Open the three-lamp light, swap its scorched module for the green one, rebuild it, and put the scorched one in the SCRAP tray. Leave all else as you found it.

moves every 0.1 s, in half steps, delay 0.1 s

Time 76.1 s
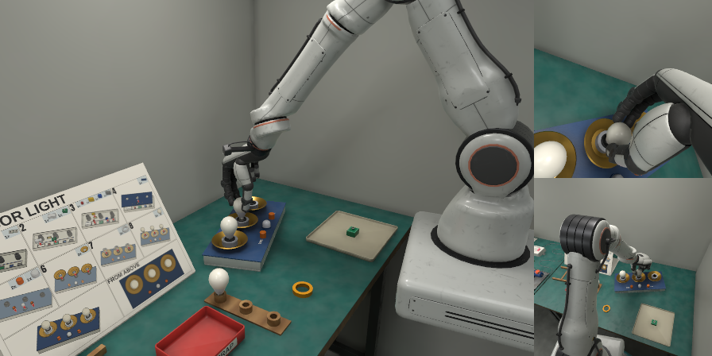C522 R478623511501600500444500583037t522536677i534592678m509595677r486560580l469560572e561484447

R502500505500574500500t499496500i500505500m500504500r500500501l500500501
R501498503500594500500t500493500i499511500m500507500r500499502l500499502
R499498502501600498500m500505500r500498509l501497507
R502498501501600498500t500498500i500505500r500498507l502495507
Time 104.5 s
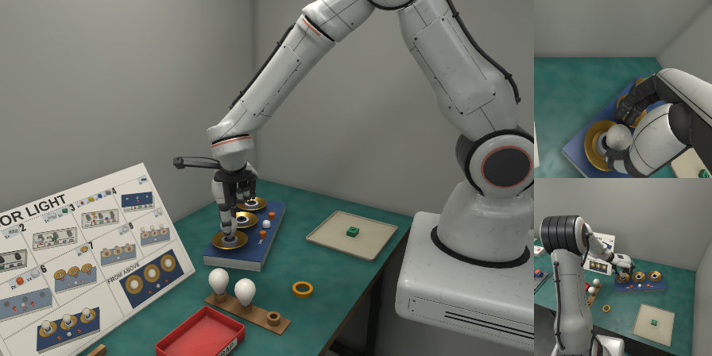C522 R472624485499600500502500600054t521527677i534602678m509603678r486558586l469556578e549488434

R503500499499600497500r500500503l500500502
R504500500498598499500r500500503l500500503
R504500500498598499500
R504500500498600499500r500499502l501500502
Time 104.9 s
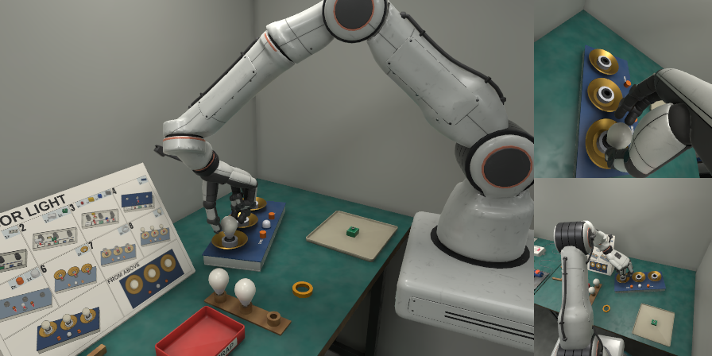C522 R472624485499600501570500572052t521529677i534603678m509603678r486558592l469556582e536500437

R504502500498600499500
R504500500498598499500
R504500500497598501500
R504500500497598501500
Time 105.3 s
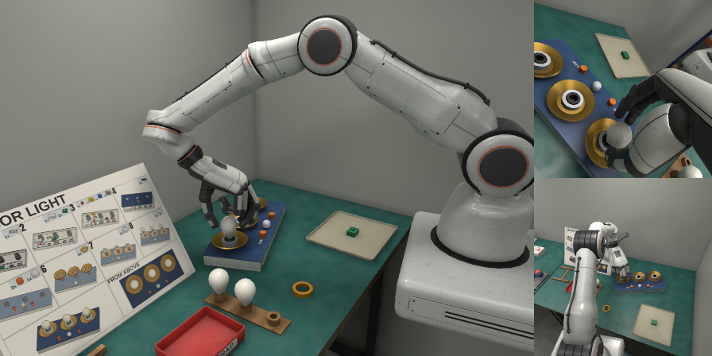C522 R473624485500600501600500496052t521530677i534603678m509603678r486557594l470556584e527517450

R504498500497600501500
R503498499497598501500t500505500i500495500m500495500
R503496499499598502500
R504496500499576502500t500505500i500495500m500495500
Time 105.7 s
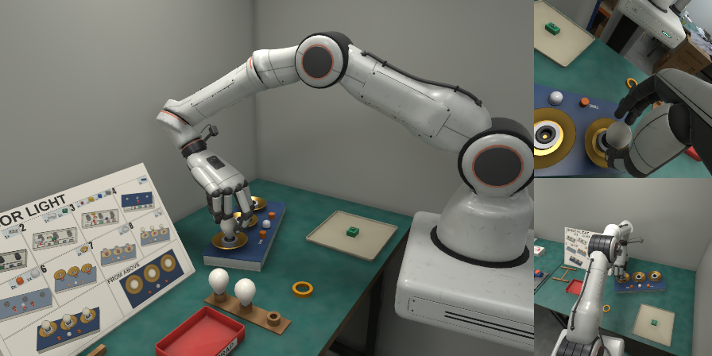C522 R473625485501600501576500435050t521531677i534602678m509602678r486557594l470556584e529521458

R503494499497538503500t500504500i500495500m500495500
Rt500499500m500495500
Rt500499500i500495500m500495500
Ri500495500m500499500
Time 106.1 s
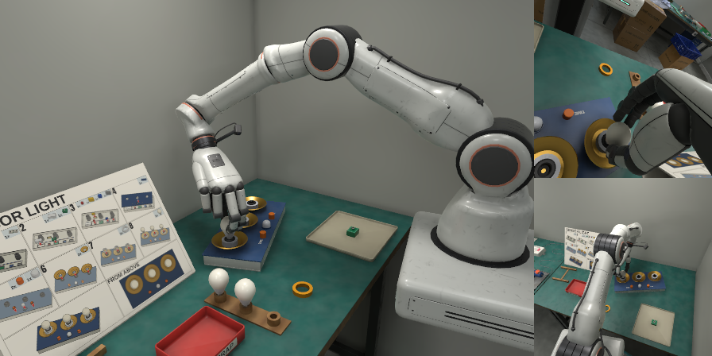C522 R473624485501600500549500413039t521534677i534595678m509595678r486557594l470556584e533518462

Ri500495500
Rt500505499i499499500m500497499
Rt501513498i499496499m500494498r500501496l500500497
R501500503502492501500t501515497i499495498m500493498r500500496l501500496
R501500503501458503500i499494498r500500496l501501496
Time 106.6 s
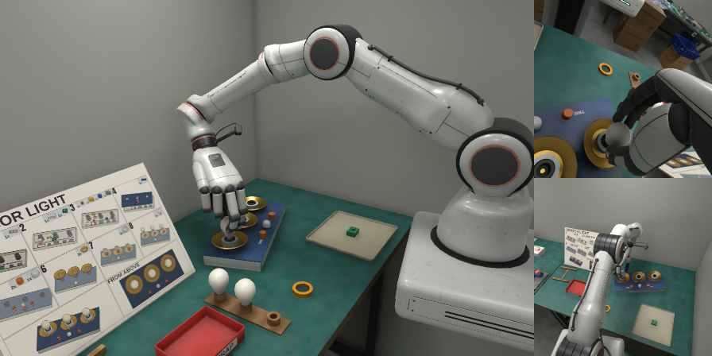C522 R474624485500600500549500413037t521535677i534592678m509593678r486557593l470556584e533518462

R501500503499422502500t501514497i499492498m500491497r500500496l501501496
R499500502500404500500t501516497i499491498m500490497r500500496
R499500502503400499500t501518496i499490497r500501496l500501497
R499500502504402500500i498489497m500489496r499501496l500501497
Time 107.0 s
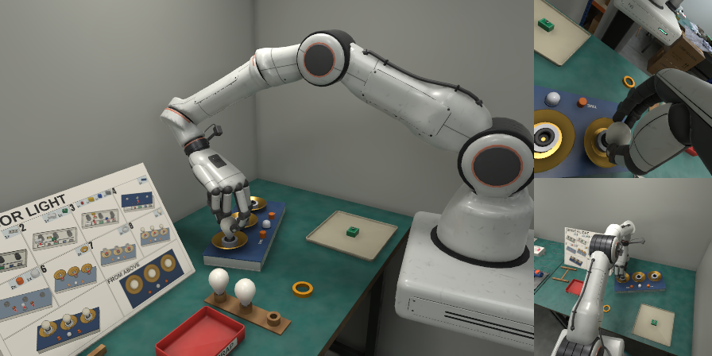C522 R473624485499600499585500447035t522536677i534592678m509593678r486557587l470557578e529520457

R499500502503400499500r499501496l500501497
R497500501503402499500r499501496l500501497
R497500501504402500500
R497500501504400500500t502519496r500502498l500501498
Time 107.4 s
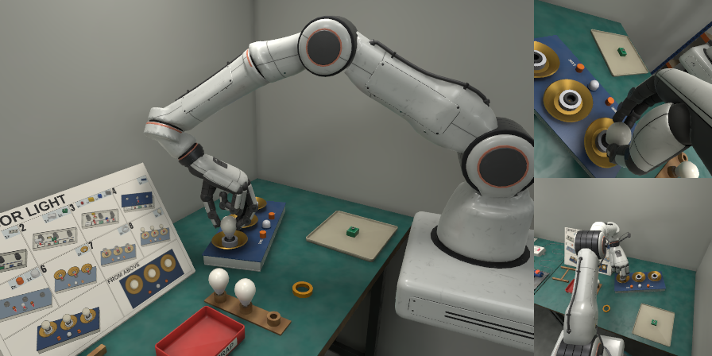C522 R473624485500600499598501518035t521536677i533592678m509593678r486558582l469558574e529512445

R497500501503402499500
R500500500502402501500
R500500500502400501500t504519496i499491498r499502498
R500500500502402501500
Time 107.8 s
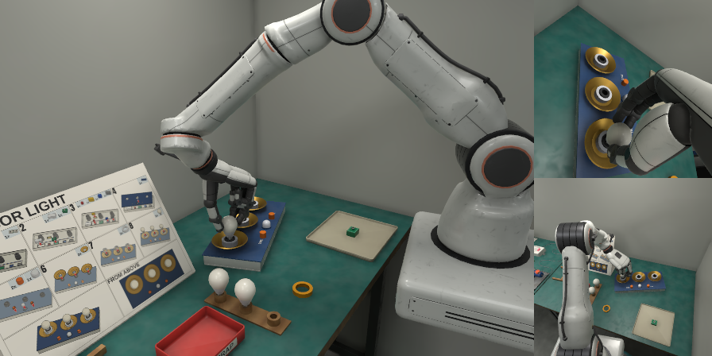C522 R472624485500600499559500581035t519536677i533591678m509593678r486560580l469559573e538498436

R500500500502402501500
R500500500501404503500
R500500500501404503500
R500500500501404503500
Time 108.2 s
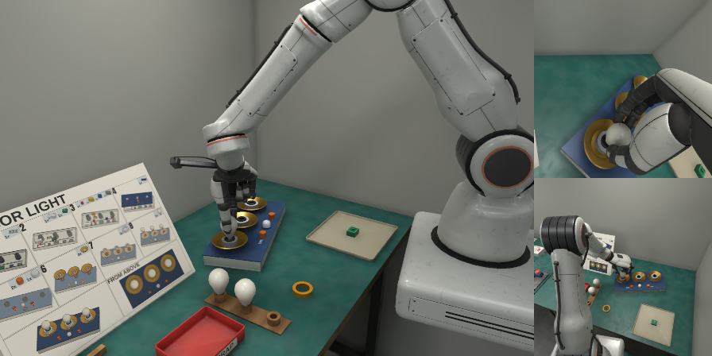C522 R472624485501600499487501599035t520535677i534590678m509592678r485561579l469560572e552486434

R501500498501410503500t502516496i499494498m500494498
R503500499501446503500t501505499i500498499m500498499
R502502501499484502500t500499500i500501500m500501500
Rt499498500m500501500
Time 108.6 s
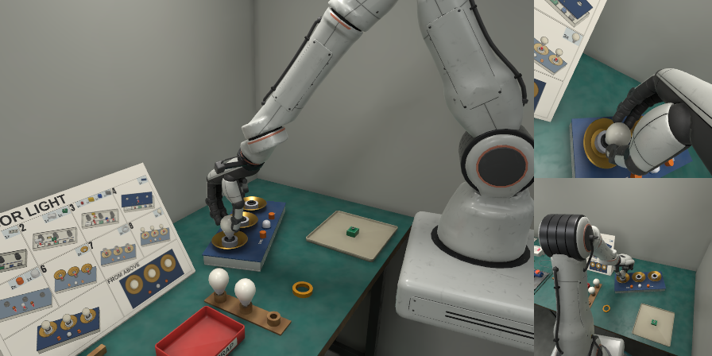C522 R472624484501600500432500573036t522535677i534591678m509592678r485561579l469560572e561481437

R501500503499508502500t499498500i500501500m500501500
R500498504501542503500t499498500i500502500m500502500
R500498504502580501500t500495500i500507500m500507500r500499502l500499502
R500498500500598500500t501494500i500510500m500509500l500500504
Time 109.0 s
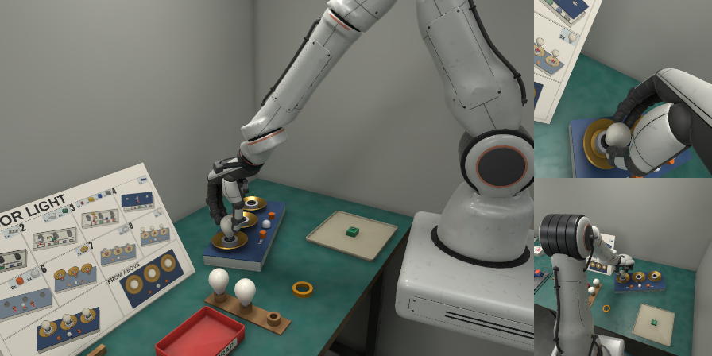C522 R472624484500600500441500581041t520531677i534593678m509594678r485561579l469560572e560482437

R503500499500600500500t501496500r500497508l500498505
R504500500501600498500t500501500r500498506l502497508
R503500499499600497500t500503500
R503500499499600497500r500500503l501500504
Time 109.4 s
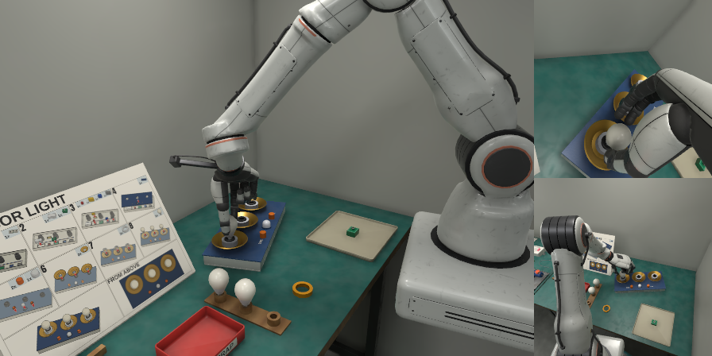C522 R472624485499600500511500599055t521527677i534602678m509603678r485558586l469557578e548489434

R502500501499600497500r500500503l500500503
R504500500498598499500r500500503
R504500500498600499500r500500503
R503500499498600499500r500500503l501499501
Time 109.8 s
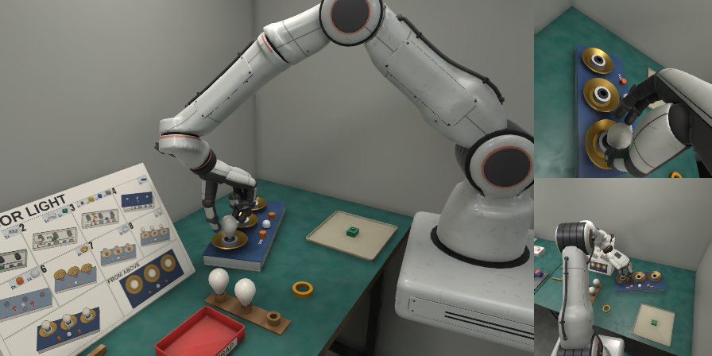C522 R472624485499600501576500565052t521529677i534603678m509603678r486558590l469556584e535502438

R503500499496600498500
R504500500496598500500r500499502
R504500500497600501500
R503498497497600501500
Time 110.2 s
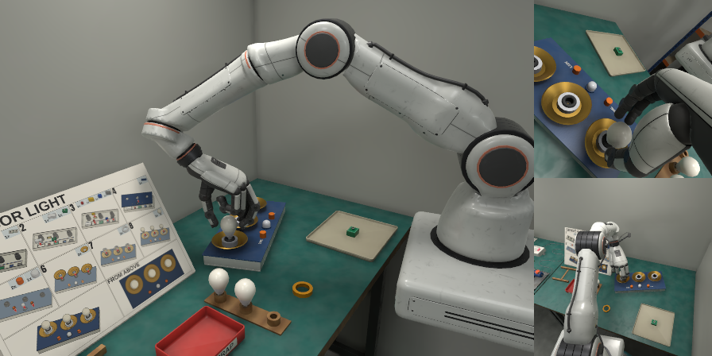C522 R473624485500600501600500496052t521529677i534603678m509603678r486557593l469555585e528516448

R503498497497600501500t500504500i500497500m500497500
R503498499497600501500t500506500i500495500m500495500
R503496497497594501500t500506500i500495500m500495500
R503494497497558503500t500505500i500495500m500495500
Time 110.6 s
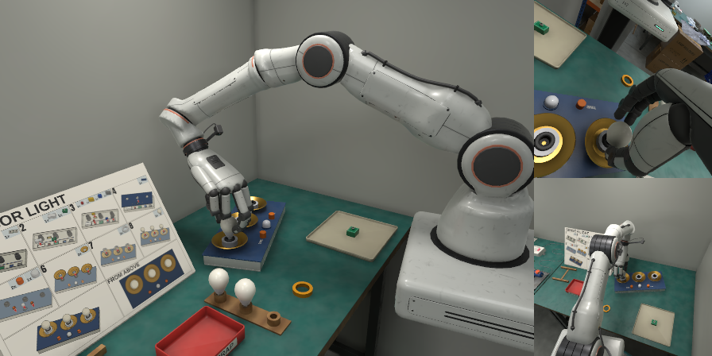C522 R473625485501600501570500428046t521533677i534600678m509601678r486557594l469555585e530520459

R503494499498520504500t500501500i500495500m500495500
Ri500495500m500495500
Rt500500499i500495500m500500499
Ri500495500m500501500
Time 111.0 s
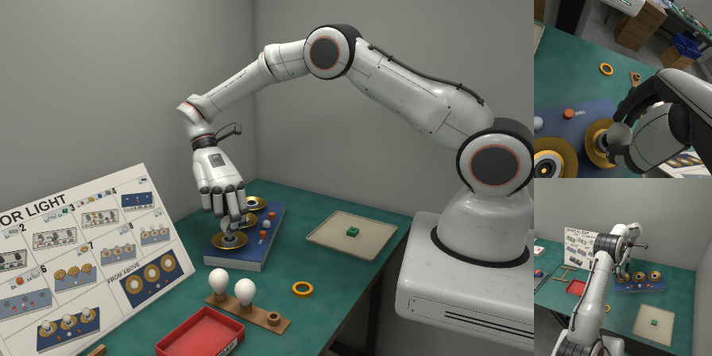C522 R474624485501600501549500413039t521535677i534593678m509596678r486557594l470555585e533517462

Rt500502500i500499500m500499500
R500498500499494502500t500509499i499497499m500495499r500501498l501501499
R499498502499458502500t501513498i499496498m500493498r500500496l501501496
R499498502500420500500t501513497i499494498m500493498r500500496
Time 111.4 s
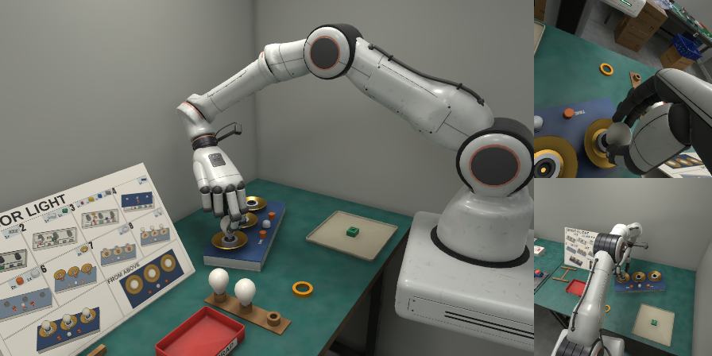C522 R474624485500600500551500414037t522536677i534592678m509596678r486557594l470555584e533517462

R498500499503406499500t500514497i499492498m499492498r500500496l501501496
R500500500503402499500t500515496i499491498m499491497r500500496l501501496
R500498500503400499500t500516496r500501496
R498500499503402499500t500518495i498491497m500490496r500501496l500501497
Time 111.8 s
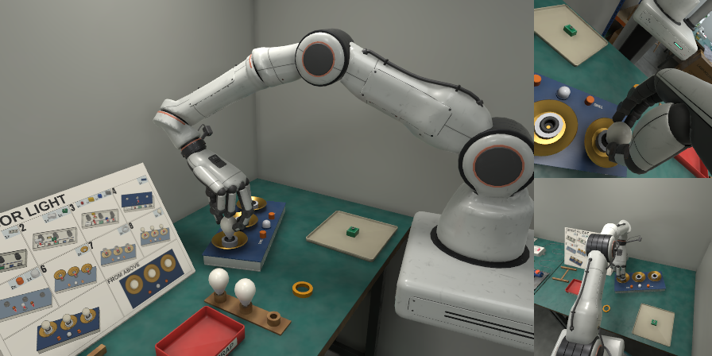C522 R473624485499600499593501464034t522538677i534592678m509595678r486557588l470557579e528519454

R498498499503400499500m500491497r500501496l500501497
R500498500503400499500r500501496l500501497
R500498500503402499500
R500498500503402499500r500501497l500501497
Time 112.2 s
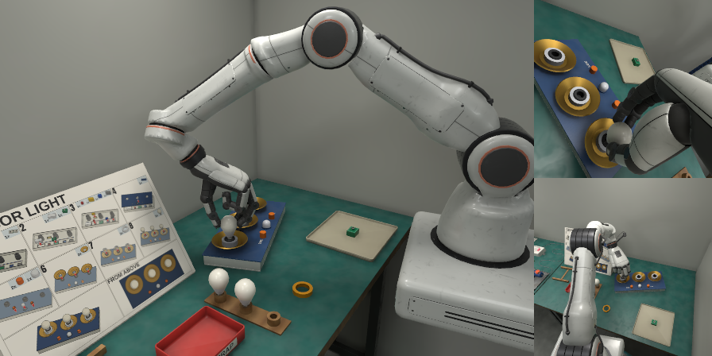C522 R473624485499600499593501537034t522537676i533591677m508594678r486558583l469558575e531508442

R500498500502402501500
R500498500502402501500i499492498r499502498
R501498498502402501500
R503498499502404501500
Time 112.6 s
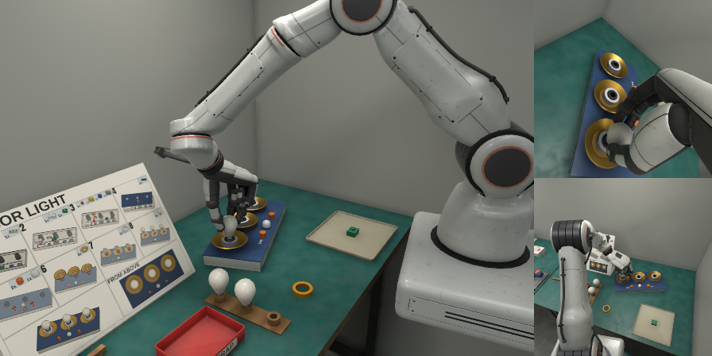C522 R472624485500600499542501591034t521537676i533591677m508594678r486559580l469559572e541494435

R502498501501402503500
R502498501501402503500
R502498501501402503500
R502498501501412503500t500515497i499495499m500495498
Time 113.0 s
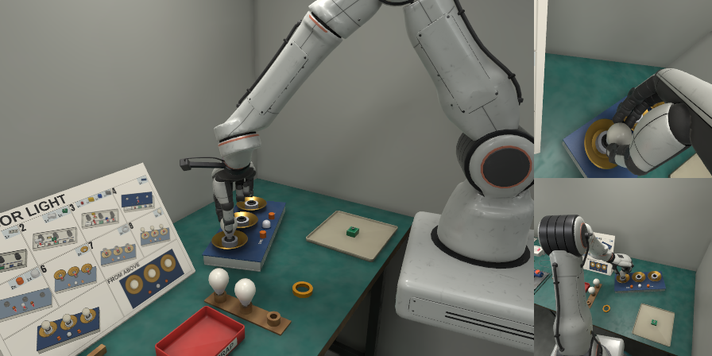C522 R472624484501600500468501595034t522536676i533590677m508593677r486560580l469559572e555484435

R504500500499444502500t500505499i500498499m500498499
Rt499500500i500501500m500501500
Rt499498500i500501500m500501500
R503500503501508503500t499498500i500501500m500502500
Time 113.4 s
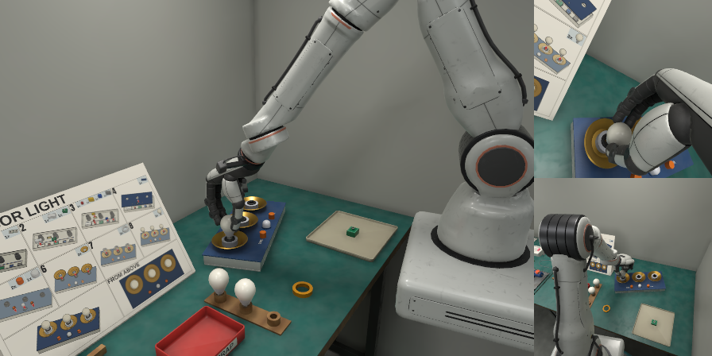C522 R472624484501600500431501573036t522536676i534591677m508594678r486560580l469559572e561481437

R500498504501542503500t500498500i500502500m500502500
R500498504499580502500t500495500i500508500m500506500r500499502l500499502
R499498502500596500500t500494500i500510500m500507500r501496504
R502500501501600498500t500495500r500498508l501497507
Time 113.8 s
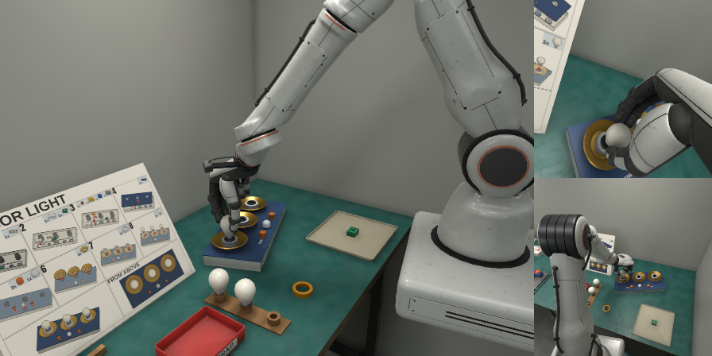C522 R472624485499600500456500590044t521531677i534595678m508598678r486560580l469559573e558483436

R503500499499598497500t500499500r500499506l501499504
R503500499499600497500t500502500r500500504l501498508
R503500499499600497500r500500503
R503500499499600497500t500502500r500500503l501499505
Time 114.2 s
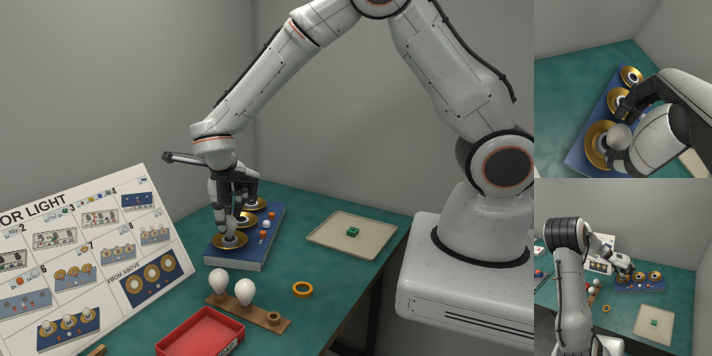C522 R472623485499600500530500596054t521528677i534602678m508603678r486557588l469556579e545491434

R504500500499600497500r500500503
R504500500498598499500r500500503
R503500499498598499500r500500503
R503500499498598499500
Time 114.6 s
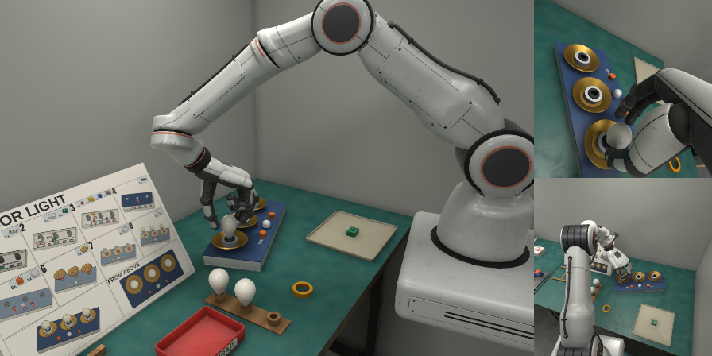C522 R473623485500600501587500549052t521530677i534603678m508603678r486557592l470555584e532506440

R504502500497598501500
R504500500497600501500
R504498500497600501500
R503498497497598503500t500503500i500499500m500498500
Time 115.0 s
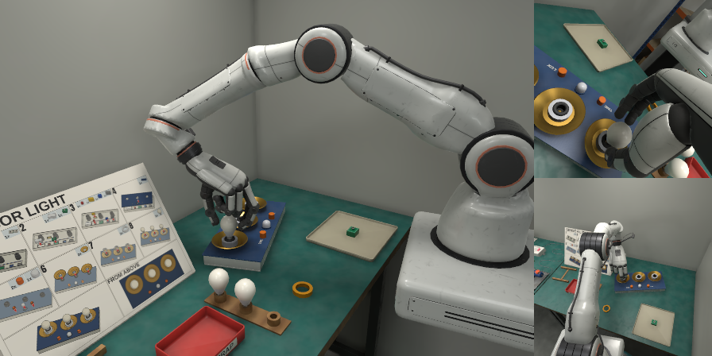C522 R473624485501600501597500476052t521530677i534603678m508603678r486557594l470555584e527518451

R503498497497600503500t500505500i500497500m500496500
R503496499497592501500t500505500m500496500
R502494501497558503500t500504500i500497500m500496500
Rt500504500i500497500m500496500
